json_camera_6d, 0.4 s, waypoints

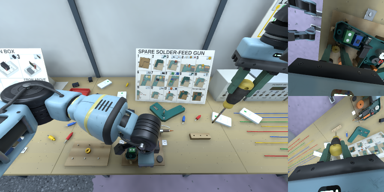R 263 -16 295, -1 71 70, -94 -24 23, 31. L 5 240 434, -1 71 71, -1 -71 71, 30. Base. Head 0 45. Camera 499, 0 -71 -71
{"right": {"position": [0.263, -0.016, 0.295], "rotation": [-0.334, 0.659, -0.674, -0.943, -0.238, 0.234], "gripper": 0.031}, "left": {"position": [0.005, 0.240, 0.434], "rotation": [-1.000, 0.003, -0.013, -0.011, -0.707, 0.707], "gripper": 0.030}, "base": [0.000, 0.000, 0.000], "head": [-0.002, 0.786]}

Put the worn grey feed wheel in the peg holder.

{"right": {"position": [0.263, -0.016, 0.295], "rotation": [-0.334, 0.659, -0.674, -0.943, -0.238, 0.234], "gripper": 0.000}, "left": {"position": [0.005, 0.238, 0.432], "rotation": [-1.000, 0.004, -0.011, -0.011, -0.708, 0.706], "gripper": 0.039}, "base": [0.000, 0.000, 0.000], "head": [-0.001, 0.784]}
